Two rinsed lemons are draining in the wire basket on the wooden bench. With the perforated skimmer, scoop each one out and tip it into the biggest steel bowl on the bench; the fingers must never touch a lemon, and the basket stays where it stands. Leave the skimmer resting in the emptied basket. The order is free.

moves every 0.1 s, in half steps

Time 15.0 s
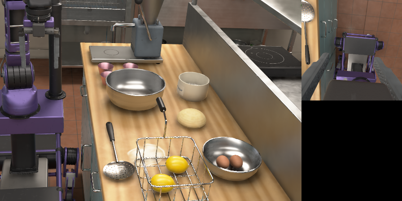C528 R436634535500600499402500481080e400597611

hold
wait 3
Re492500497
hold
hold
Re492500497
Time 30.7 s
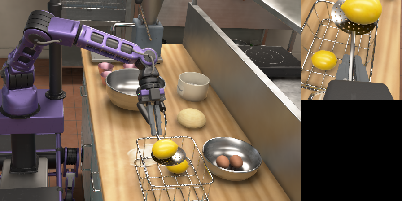C528 R527683535524575438407500464008e426617574

R450480533500454500500
R449484530500452500500
R451484529501452498500
R450486523503450500500e396490498
R449488520500450500500e396512474
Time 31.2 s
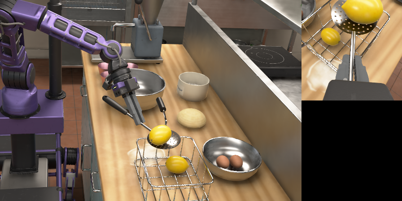C528 R513680543549575455432500426008e398609577

R449490518500450500500
R449488520501450498500
R447488519501450498500
R445490523501450498500
R446492525501450498500
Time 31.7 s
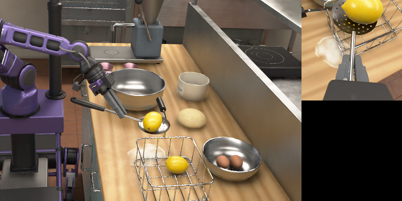C528 R499677549564575482473500404008e370624562

R445494530500450497500e429606441
R449498538501450498500
R457502543500450500500
R470506553500450500500
R480510559503450500500
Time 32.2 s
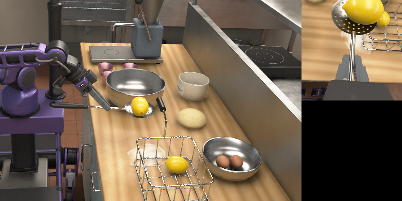C528 R486677559565575511519499402008e358647550

R495514567503452500500
R507514571501452498500e543554459
R518516576500452500500
R528518576502454501500
R534518580502454501500
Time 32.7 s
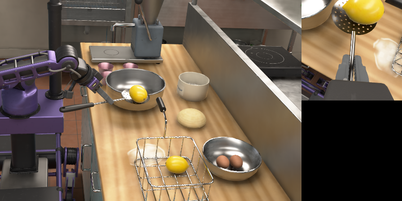C528 R488681578553575539560500420008e371659540

R540518582501452498500
R545518585501452498500e611524478
R551516587500452500500e622522486
R554516587498452499500e629516497
R554514587498452499500e634510511
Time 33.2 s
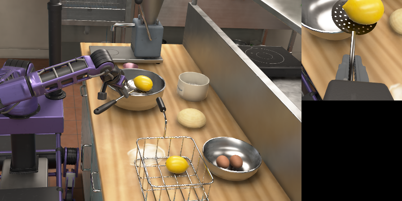C528 R500686601530576558589500455008e402664536

R554514587497452500500e639506524
R554518584492456501500e633496537
R540520565483468503500e607478543
R525518544473480503500e577462544
R512510525467490501500e549446542
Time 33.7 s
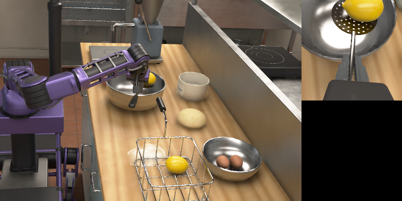C528 R512691620506584554599500488008e433660546

R504504515466498503500
R502500511466500503500
R502500511468500504500
R502492511468500504500
R500482507468500504500
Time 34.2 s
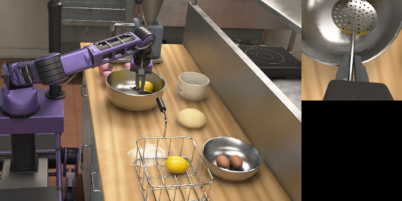C528 R513692624503597525599500490008e440644558

R501472506466500503500
R500466500466500503500e523452558
R498470499473500503500
R500480497481500503500
R500488497489500502500
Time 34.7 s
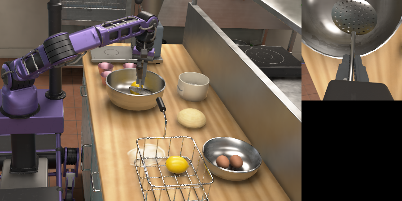C528 R513684624500600499599500490008e445633571

hold
hold
hold
R499486492
R497470481500502500500
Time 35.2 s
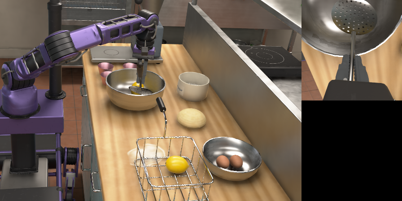C528 R513683624500600497599500490008e444632571

R490456461503506500500
R485448441506508499500e462494474
R475448417511514498500e447500458
R470456401514520498500e432502450
R464464387514522498500e424506449
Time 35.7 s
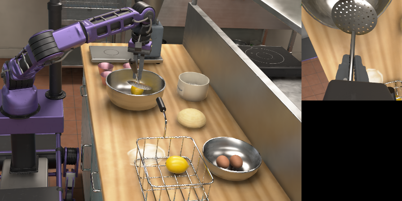C528 R508671606501600504598499479008e432631563

R463470386514522498500e413492464
R464478384512522496500e417492471
R466482381511524495500e430506471
R474490377510524497500e446516472
R478494377507526497500e460518477
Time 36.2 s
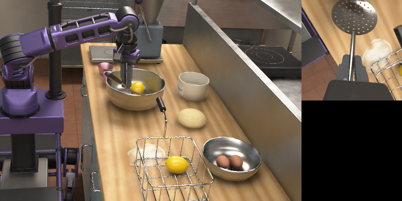C528 R499665574507599516591500459008e412632554

R488500382504528498500e474516482
R495508384502532497500e486516485
R505512389501534498500e498516489
R507514393500534500500e509516491
R509514396500532500500e517514493
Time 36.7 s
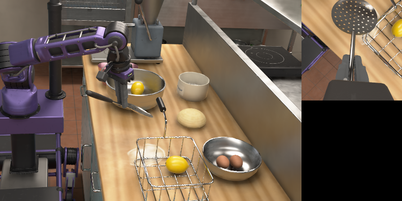C528 R499667543513598516575501434008e410637549

R508514398498532499500e521516495
R508514401498532499500
R506514404498530499500
R506512419497524500500
R506510436497520500500
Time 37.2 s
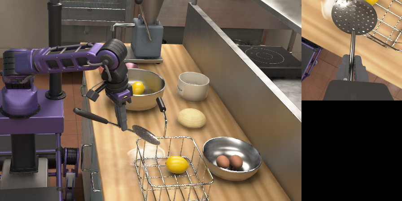C528 R500670517518598512555500416008e417641549

R508510454496514502500
R507510473498510503500
R505506489
hold
R500500500
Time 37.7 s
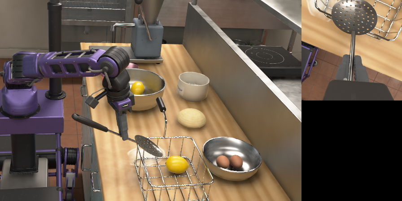C528 R502673510517598509548500412008e423643550

hold
R502500501
R508510503498500503500
R514522508495500507500
R521534512495500511500
R525540513494500513500
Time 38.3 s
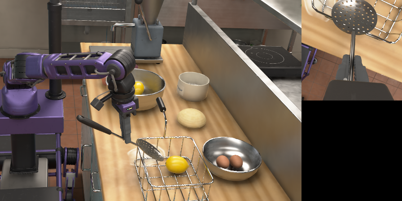C528 R504677511513599507548500412008e425644550

R529542515494500513500e532518503
R526542516494500513500
R524542514
R524538514498500503500
R524534514
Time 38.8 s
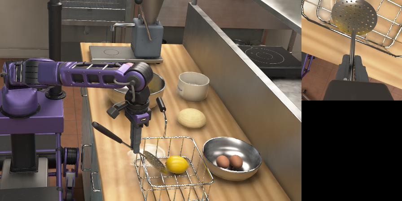C528 R511688515505600502548500412008e432648551

R526530518501500498500
R525526520502500494500
R523524519503500492500
R525520520504500491500
R526516518507500490500
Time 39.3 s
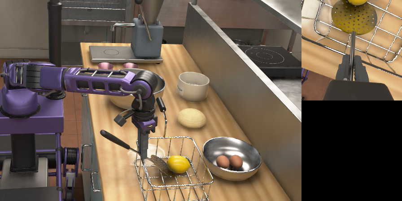C528 R518696520509599504548499412008e432650550

R523516516506500487500
R523518516506500487500
R522518518506500487500e488520486
R525518520507500490500
R523516519507500490500
